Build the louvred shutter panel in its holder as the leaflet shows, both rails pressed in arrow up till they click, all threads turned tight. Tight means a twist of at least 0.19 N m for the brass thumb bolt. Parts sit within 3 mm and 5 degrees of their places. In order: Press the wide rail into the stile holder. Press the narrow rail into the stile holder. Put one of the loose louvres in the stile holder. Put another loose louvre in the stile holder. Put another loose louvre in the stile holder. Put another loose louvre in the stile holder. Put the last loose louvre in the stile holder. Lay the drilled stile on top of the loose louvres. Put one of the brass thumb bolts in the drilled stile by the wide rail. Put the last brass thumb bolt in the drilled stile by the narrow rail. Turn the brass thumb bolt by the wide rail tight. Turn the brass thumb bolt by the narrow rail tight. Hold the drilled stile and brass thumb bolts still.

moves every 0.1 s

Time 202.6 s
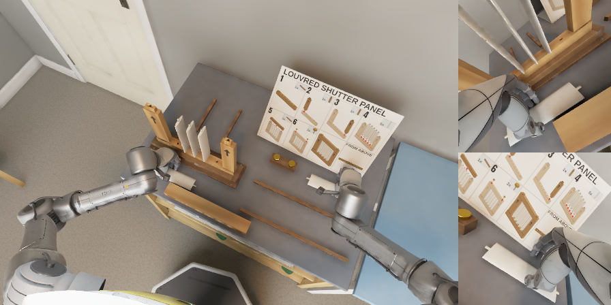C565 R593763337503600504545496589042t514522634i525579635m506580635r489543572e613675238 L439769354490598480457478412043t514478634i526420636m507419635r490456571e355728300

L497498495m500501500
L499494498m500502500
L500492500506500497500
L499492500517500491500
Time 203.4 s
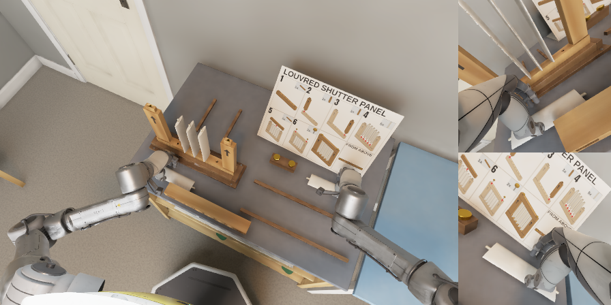C565 R593763336503600504545495589042t514522634i525579635m506580635r489543572e613675238 L439765353502600504456504410042t514478634i526420636m507420635r490456571e350731288

L500500500
hold
hold
hold
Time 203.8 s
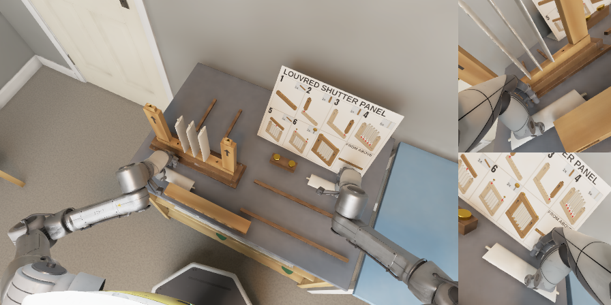C565 R593763337503600504545496589042t514522634i525579635m506580635r489543572e613675238 L439765353502600504456504410042t514478634i526420636m507420635r490456571e350731288

hold
L500501499501502499500
L500503499501503499500
L500506499500502500500
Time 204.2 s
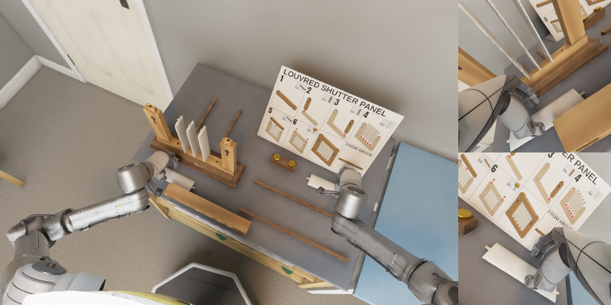C565 R593763337503600504545496589042t514522634i525579635m506580635r489543572e613675238 L440766353502600505454505412042t514478634i526420636m507420635r490456571e349731287

L500508500
L499507499
L499506498
L499505498
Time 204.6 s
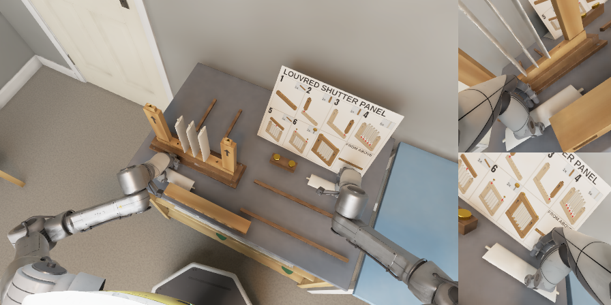C565 R593763337503600504545496589042t514522634i525579635m506580635r489543572e613675238 L440770353502600504453505412042t514478634i526420636m507420635r490456571e349732286

L498504498
L498503498
hold
hold
Li499508500m500507500
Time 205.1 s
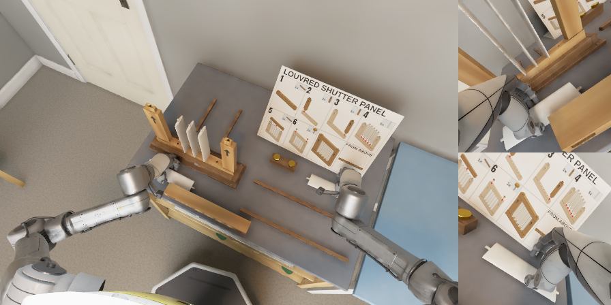C565 R593763336503600504545496589042t514522634i525579635m506580635r489543572e613675238 L439770353502600504453505412042t514478634i526420636m507420635r490456571e349732286

Li502507501m500509501
Li500514497m500513496
Li499515496m499514494
Li498514496m499514494
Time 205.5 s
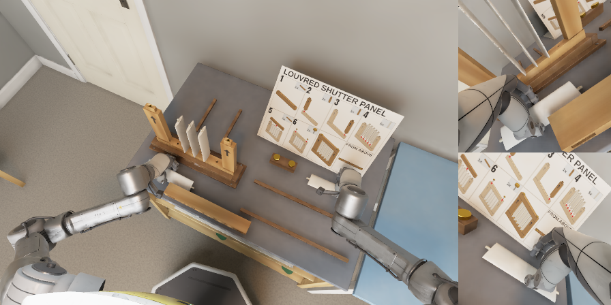C565 R593763336503600504545496589042t514522634i525579635m506580635r489543572e613675238 L439770353502600504453505412027t514480634i525437633m506436632r490456571e349732286

Li498514494m499513493
Li498513494m499513492
Li498512495m500512492
Li498509497m500509496
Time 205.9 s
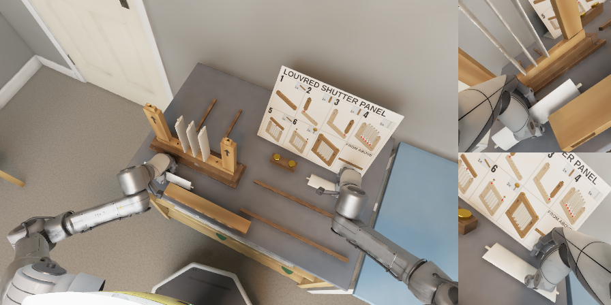C565 R593763336503600504545496589042t514522634i525579635m506580635r489543572e613675238 L439770352502600504453504412014t513481634i523451627m506450624r490456571e349732286

Li499504499m500504500
Li500500501m500500503
Li500498501m500498503
hold
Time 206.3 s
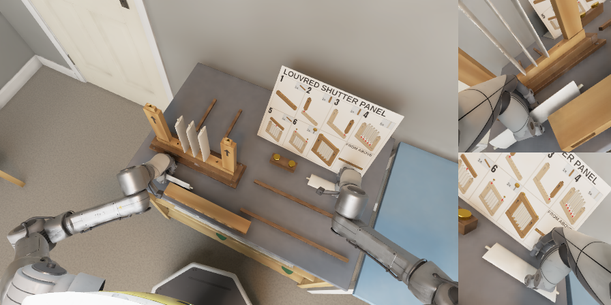C565 R593763336503600504545496589042t514522634i525579635m506580635r489543572e613675238 L439770352502600504453504412011t513480634i523454627m506453625r490456571e349732286

L498495498
L498489497
L498484497
L498484497
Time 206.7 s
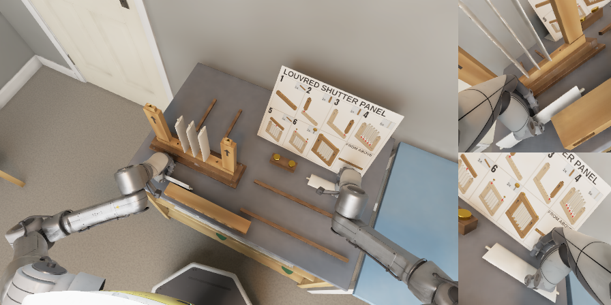C565 R593763337503600504545496589042t514522634i525579635m506580635r489543572e613675238 L439766352502600504453505412010t514479634i522453627m506452625r490456571e348731287

L498490498
L499496499
hold
hold
L499499500t501491500i503483508m501486510
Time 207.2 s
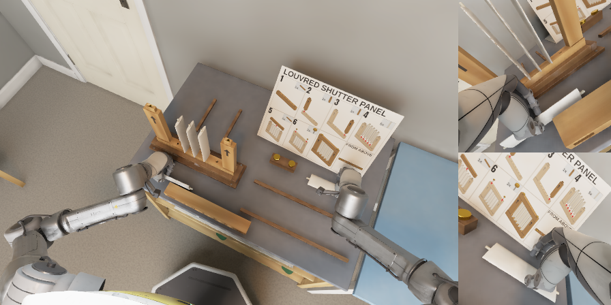C565 R593763337503600504545496589042t514522634i525579635m506580635r489543572e613675238 L439764351502600504453505412010t514479634i522453627m506452625r490456571e348731287

Lt502488500i503486508m501490510
Lt502488500i503490506
Lt501491500i501500501m501502501
L499499499t501493500i500504500m500503500
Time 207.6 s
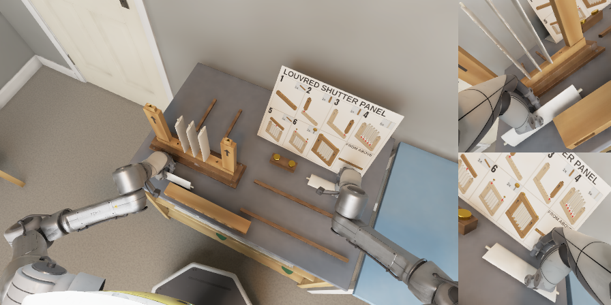C565 R593763337503600504545496589042t514522634i525579635m506580635r489543572e613675238 L439764352502600504453505412010t516467634i526439635m507442635r490456571e348730287

Lt501496500i500504500m500501500
L499497499t500499500i500504501
L500496499501500500500t501494499i499501500m500503499
L503493498504501500500t501488497i499503498m500506497r499500498
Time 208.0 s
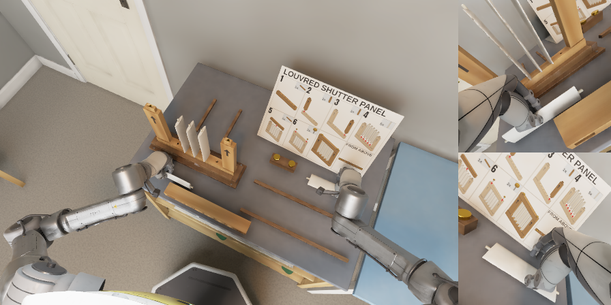C565 R593763336503600504545496589042t514522634i525579635m506580635r489543572e613675238 L438763351502600504453505412006t516464635i526442636m507443636r490456571e348730287

L505490497508501501500t502482494i498505496m499509495r500500497
L509486494514501502500t502482493i498507496m499509495r500500497
L513482490520502503500t502482494i498509497m499510496r500500497
L517479486524504505500t501483494r500500497e512515489
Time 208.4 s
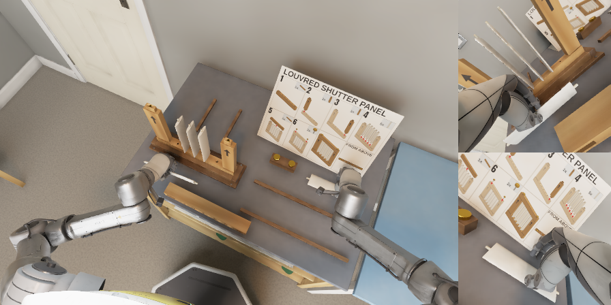C565 R593763337503600504545496589042t514522634i525579635m506580635r489543572e613675238 L442758351500598520452518414002t517461634i525442635m507444635r490456568e351734284

L520478484527506506500t501483495r500500497e512514489
L520478484529507506500t501482494r500499497e511513488
L520480483529509507500t501482494r500499497
L519482484528511509500t501482494i498507497r500499497
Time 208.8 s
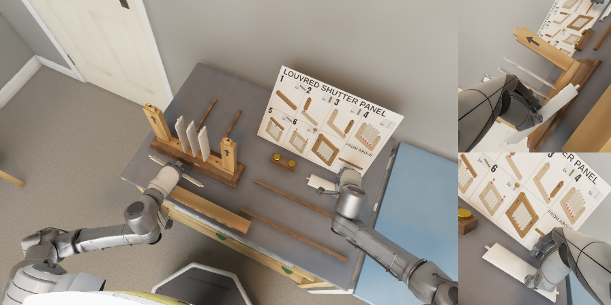C565 R593763336503600504545496589042t514522634i525579635m506580635r489543572e613675238 L450748346496581558442545432002t516462635i525443635m507444636r489456564e355740279

L519483485527512510500t501482494r500499497
L518485487525513510500t501482494e495494507
L517486489524515512500t501482494r500499499
L515487491523517513500t501482494
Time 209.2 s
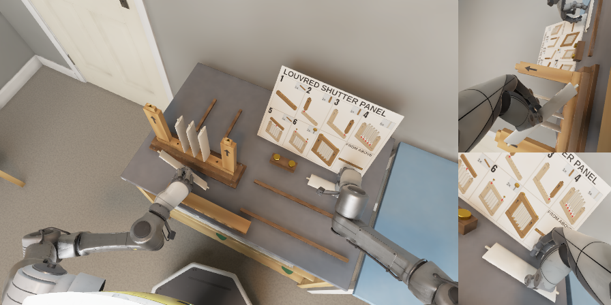C565 R593763336503600504545496589042t514522634i525579635m506580635r489543572e613675238 L459738340500548588422555470002t516462635i525443635m507445636r489454561e354738281

L514488493522518514500t501482494
L514490495521519514500t501482494
L514491498519520515500t501482494e486470532
L513492502518520516500t501482494e487465536
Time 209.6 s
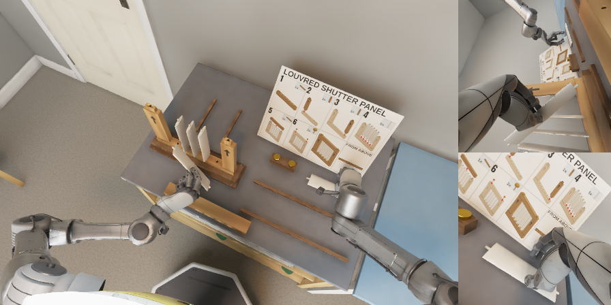C565 R593763336503600504545496589042t514522634i525579635m506580635r489543572e613675238 L467732338518520596409540509002t516462635i525443635m507445636r489454561e348729291

L513493506517521516500t501482494e489461536
L513495511516522515500t501482494e491458537
L514496515515523514500t501482494e496457538
L513498518513520512500t501482494e502459537
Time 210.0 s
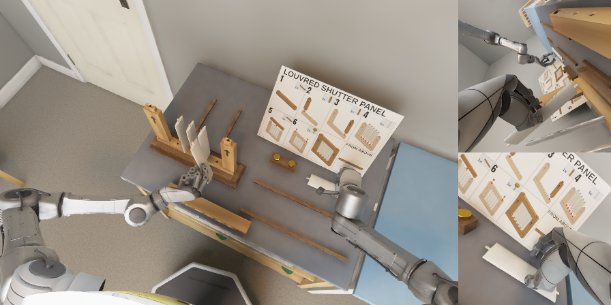C565 R593763336503600504545496589042t514522634i525579635m506580635r489543572e613675238 L474729342545502589411513544002t516462635i525443635m507445636r489454561e345713306

L511499520509515510500t501482494
L509500518504508506500t500482494
L507499513501503503500t500482494
L503498506t500482494m498509495
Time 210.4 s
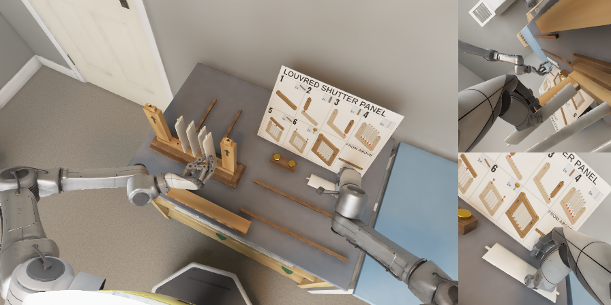C565 R593763337503600504545496589042t514522634i525579635m506580635r489543572e613675238 L479730349557499582418500557002t516462635i525443635m507445636r489454561e348702316

Lt500482494
Lt500482494m499509495
Lt500482494
Lr499502501
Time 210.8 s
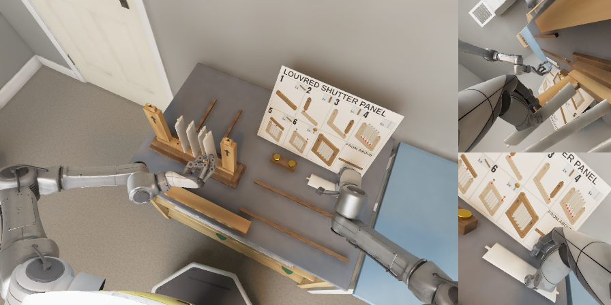C565 R593763336503600504545496589042t514522634i525579635m506580635r489543572e613675238 L479729350557500582418500557002t516462635i525443635m507445636r489454561e348702317

hold
Lr500502501
Lr500502501
Lm499508496
Lr500502501
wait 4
